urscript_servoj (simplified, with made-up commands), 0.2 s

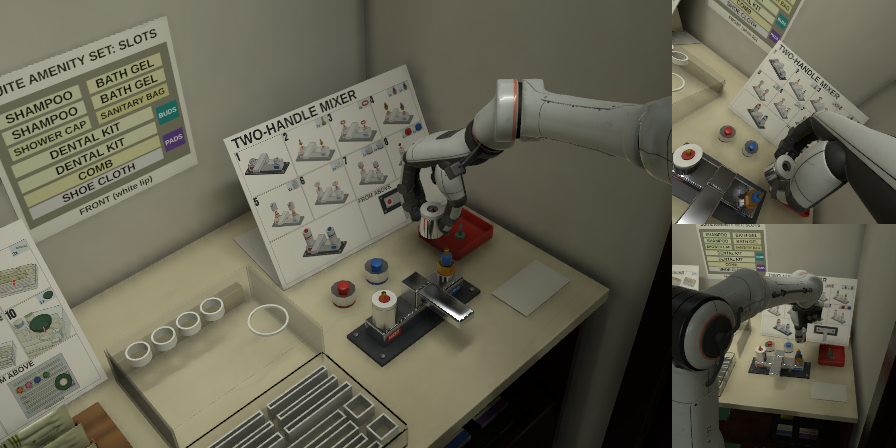R joints 18 8 104 10 39 -42, 655 -127 164, 1 0 -100, 100 1 1, 35, tips 21 37 176, 34 93 178, 9 94 178, -14 61 80, -31 59 72. Torso joints 408. Base. Camera -11 595 964, 61 -47 -64, -64 -76 -6
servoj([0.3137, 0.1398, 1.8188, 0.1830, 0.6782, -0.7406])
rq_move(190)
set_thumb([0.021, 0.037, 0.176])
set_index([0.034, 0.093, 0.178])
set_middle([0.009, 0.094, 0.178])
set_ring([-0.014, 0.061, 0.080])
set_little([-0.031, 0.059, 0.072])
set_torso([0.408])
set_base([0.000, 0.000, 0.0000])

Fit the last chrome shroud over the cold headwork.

servoj([0.3331, 0.0810, 1.9259, 0.2261, 0.6514, -0.7885])
rq_move(218)
set_thumb([0.022, 0.054, 0.172])
set_index([0.033, 0.084, 0.176])
set_middle([0.008, 0.085, 0.175])
set_ring([-0.015, 0.061, 0.080])
set_little([-0.030, 0.059, 0.073])
set_base([0.000, 0.000, 0.0001])
